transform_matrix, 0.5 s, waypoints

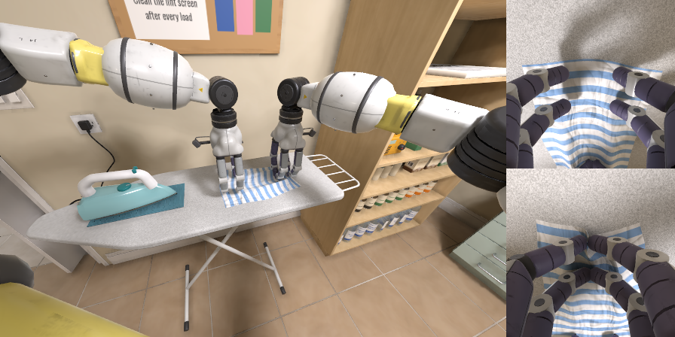R 781 43 905, -1 0 -100, -88 -47 1, 0, tips 29 -16 234, 29 8 234, -29 9 235, -29 -10 236. L 663 249 913, -1 -1 -100, 88 47 -1, 65, tips 29 46 234, 29 -45 234, -29 -46 234, -29 46 234. Camera 159 22 1355, 79 20 -58, 25 -97 0
right matrix: 0.470 -0.883 -0.010 0.781 -0.883 -0.470 0.004 0.043 -0.008 0.007 -1.000 0.905; gripper: 0.000; thumb: 0.029 -0.016 0.234; index: 0.029 0.008 0.234; middle: -0.029 0.009 0.235; ring: -0.029 -0.010 0.236
left matrix: -0.471 0.882 -0.013 0.663 0.882 0.471 -0.006 0.249 0.001 -0.015 -1.000 0.913; gripper: 0.065; thumb: 0.029 0.046 0.234; index: 0.029 -0.045 0.234; middle: -0.029 -0.046 0.234; ring: -0.029 0.046 0.234

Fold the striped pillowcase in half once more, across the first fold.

right matrix: 0.474 -0.880 -0.007 0.781 -0.880 -0.474 0.004 0.043 -0.007 0.004 -1.000 0.904; thumb: 0.029 0.006 0.223; index: 0.029 -0.026 0.216; middle: -0.029 -0.029 0.215; ring: -0.029 0.028 0.215
left matrix: -0.474 0.880 0.002 0.665 0.880 0.474 -0.008 0.246 -0.008 -0.002 -1.000 0.905; gripper: 0.066; index: 0.029 -0.046 0.234
